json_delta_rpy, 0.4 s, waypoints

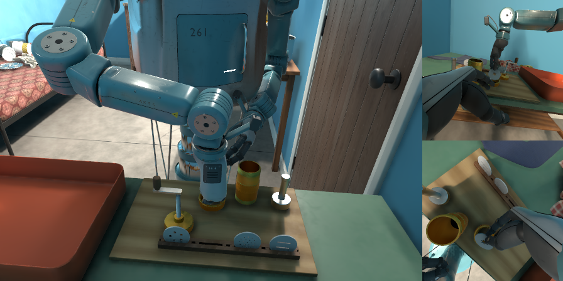R 415 -98 75, -68 24 -70, 65 -24 -72, 0, tips 15 41 124, 22 53 125, 1 51 125. L 267 -22 58, 0 -85 -53, -98 9 -15, 74, tips 15 -2 125, 21 -91 126, 4 -92 125. Base. Camera 881 -296 490, -80 32 -51, 35 93 3

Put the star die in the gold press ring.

{"right": {"position": {"x": 1.4, "y": -0.7, "z": -6.5}, "rotation": {"roll": -0.4, "pitch": -1.6, "yaw": 0.0}, "thumb": {"thumb_x": 4.1, "thumb_y": 32.0, "thumb_z": -17.1}, "index": {"index_x": -2.6, "index_y": -20.0, "index_z": -10.6}, "middle": {"middle_x": 3.9, "middle_y": -12.1, "middle_z": -6.7}}, "left": {"position": {"x": 0.0, "y": 0.1, "z": -0.1}, "rotation": {"roll": 0.2, "pitch": 0.0, "yaw": -0.2}, "thumb": {"thumb_x": 0.1, "thumb_y": 0.3, "thumb_z": 0.0}, "index": {"index_x": 0.0, "index_y": -0.5, "index_z": -0.2}, "middle": {"middle_x": 0.0, "middle_y": -1.0, "middle_z": 0.0}}, "base": {"forward": 0.3, "left": 0.1, "turn_left": 0.1}}
